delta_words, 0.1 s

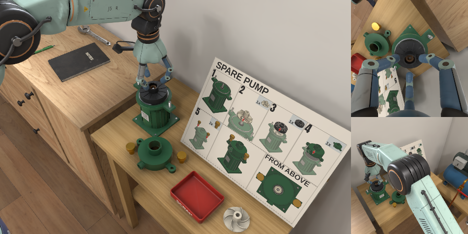R -81 653 726, 0 100 -1, 49 1 87, 48, tips 0 -32 147, 27 16 147, -28 16 146. Camera 1625, -1 75 66, 100 2 0

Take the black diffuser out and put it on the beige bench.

R down 5 tipaway 0 close 4t500503499i497498499m503499499
